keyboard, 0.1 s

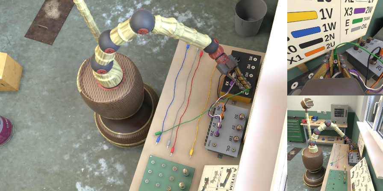R 250 1651 672, 58 41 -70, -77 1 -64, 12. Camera 1788, -15 92 37, 99 17 0

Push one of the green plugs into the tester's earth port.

> f2 x12
